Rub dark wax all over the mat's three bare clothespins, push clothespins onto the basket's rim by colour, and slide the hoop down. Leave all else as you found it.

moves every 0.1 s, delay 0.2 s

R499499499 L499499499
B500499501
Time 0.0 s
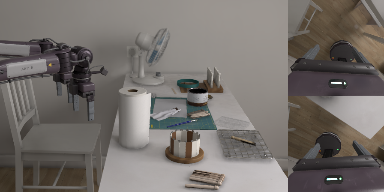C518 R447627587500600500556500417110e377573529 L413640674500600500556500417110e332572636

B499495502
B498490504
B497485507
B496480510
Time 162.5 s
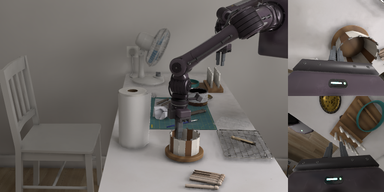C518 R615632809500600500433500574022e682531816 L537659611499600501535501406002e591543587

L502464500
L502461500
L501462500
L501467500
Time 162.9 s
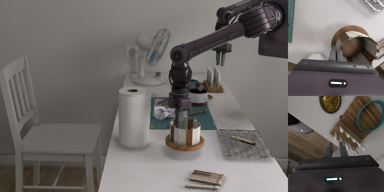C518 R615633809500600500433500574022e682531816 L537647611499600500535500406002e597542584

L501476500
L501485500e499494501
L501492500
hold
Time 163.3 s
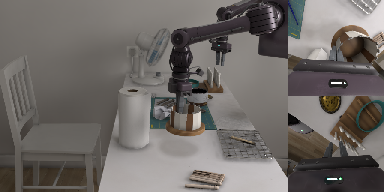C518 R615632809500600500433499574022e682531816 L537633611499600500535501406002e601540582

hold
L504498505
L507498510e496496502
L511498519499501500500e494492503
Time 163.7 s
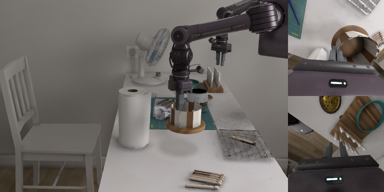C518 R615632809500600500433500574022e682531816 L537631611499600501535501406002e601538583

L516499527499503499500e492489504
L519499534499503499500e493495502
L522499538499503500500
L522498539500503500500
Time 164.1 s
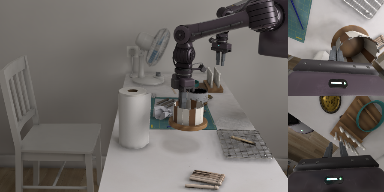C518 R615632809500600500433499574022e682531816 L541631619500600500533500406002e600535583

L523499539500503500500
L523499539500504500500
L522499539499504500500
L522499539499503499500
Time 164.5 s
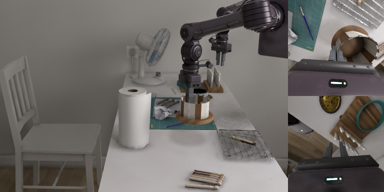C518 R615632809500600500433500574022e682531816 L550632636500600500529500404002e597536585

L523499539500503499500
L523499539500503500500
L523499539500503500500
L522499539500503500500
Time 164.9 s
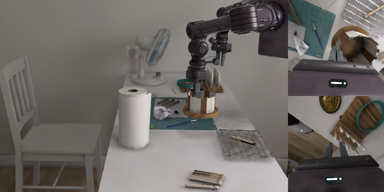C518 R615632809500600500433499574022e682531816 L559632651500600500524500403002e587541589

L522499538500504500500
Re499500500 L520499535e467513533
L517499529499502500500e469504534
L516498528499503500500e471500535
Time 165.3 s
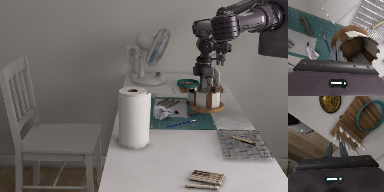C518 R615632809500600500433499574022e682531816 L570632671500600500519500402002e573549600

L519499532499503500500e469496543
L521499537500503500500e469489553
Re498503500 L522499539499503500500e473485560
Re498501500 L523499539499504500500e478480565
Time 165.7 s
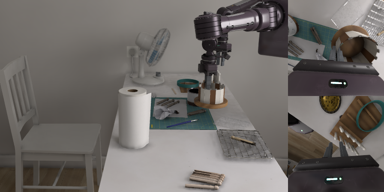C518 R615632809500600500433499574022e682531816 L577632685500600500515500401002e560550616

L523499539500504500500e486474565
L523499539500503500500e493475564
L522499538499503500500e499485562
L522499538499504500500e504488558
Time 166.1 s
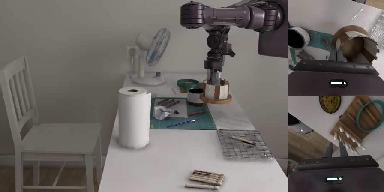C518 R615633809500600500433500574022e682531816 L587633703500600500510500400002e550541643

L522499539500504500500e510488556
L522499539500503500500e511494549
L523499538500503500500e514500546
L522499537500503500500e516501542
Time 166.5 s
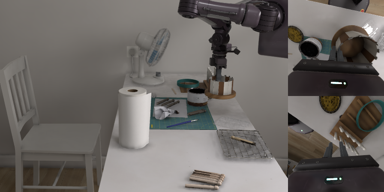C518 R615633809500600500433500574022e682531816 L596633720500600500505500400002e552535670

L521498536500503500500
L519498532500503499500
L514499524500503500500
L509499516
